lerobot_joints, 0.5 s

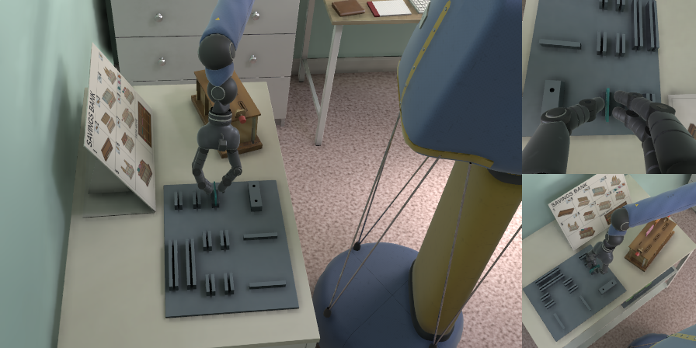R joints 76 20 -97 107 -59 -13 159, 628 167 872, 0 40 -92, 98 18 8, 14, tips 0 -19 177, 15 17 178, -15 17 178. Torso joints 789. Camera 466 1281 2110, 3 -69 -73, -99 -10 6
{"j1.pos": 76.3, "j2.pos": 20.3, "j3.pos": -96.7, "j4.pos": 106.8, "j5.pos": -58.8, "j6.pos": -13.4, "j7.pos": 158.6, "grip.pos": 9, "thumb_x.pos": 0.0, "thumb_y.pos": -19.1, "thumb_z.pos": 176.9, "index_x.pos": 15.2, "index_y.pos": 17.4, "index_z.pos": 178.0, "middle_x.pos": -15.2, "middle_y.pos": 17.3, "middle_z.pos": 178.3, "t1.pos": 789.0}

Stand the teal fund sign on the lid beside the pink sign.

{"j1.pos": 75.1, "j2.pos": 20.3, "j3.pos": -97.1, "j4.pos": 106.0, "j5.pos": -57.9, "j6.pos": -14.2, "j7.pos": 157.2, "grip.pos": 9, "thumb_x.pos": 0.0, "thumb_y.pos": -19.1, "thumb_z.pos": 177.0, "index_x.pos": 15.2, "index_y.pos": 17.0, "index_z.pos": 178.0, "middle_x.pos": -15.2, "middle_y.pos": 17.2, "middle_z.pos": 178.3, "t1.pos": 789.1}
